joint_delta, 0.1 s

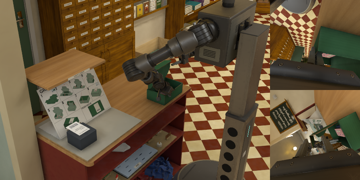R joints 42 53 -94 95 14 30 -26, 463 -163 188, 30 94 -13, -28 -4 -96, 46. L joints 56 33 -113 104 -17 -14 47, 348 54 59, -1 -65 -76, 100 -2 0, 3. Torso joints 907. Base. Camera -655 1751 1213, 52 -69 -50, -80 -60 0

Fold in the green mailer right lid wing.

R540511502490427483654500 L503500500503497498503498 T498 B500500500
